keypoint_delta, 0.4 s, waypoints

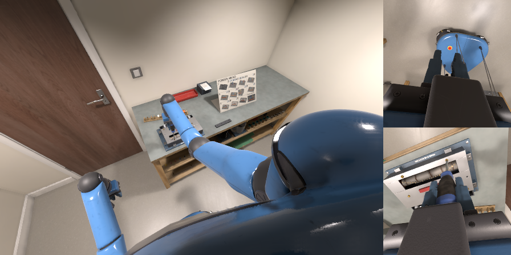R -127 713 563, 0 100 0, -95 0 -31, 30. L -378 759 160, 0 100 1, 89 0 45, 22. Base. Head -27 52. Camera 1763, 0 79 62, 100 0 0

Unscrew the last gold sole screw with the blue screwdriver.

R500493500472501481528501520 L500500501500500499500500499 B500500500
